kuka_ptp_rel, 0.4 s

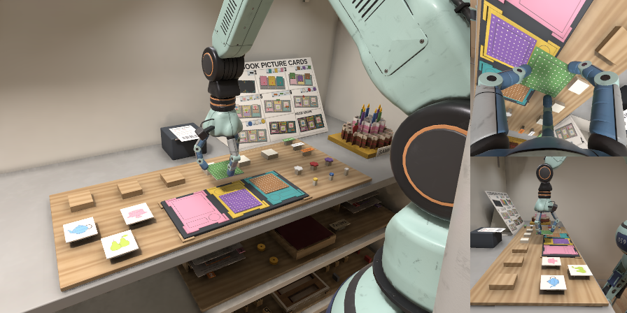R joints 13 32 104 2 37 1, 467 -112 83, 0 -1 -100, 96 -27 0, 70, tips 0 -40 146, 39 20 147, -40 21 147. Torso joints 280. Base. Camera -57 387 460, 62 -65 -44, -71 -70 2

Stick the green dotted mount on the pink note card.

PTP_REL {A1 -10.14, A2 -2.18, A3 5.53, A4 -2.07, A5 -3.53, A6 11.70}
GRIP(55.1)
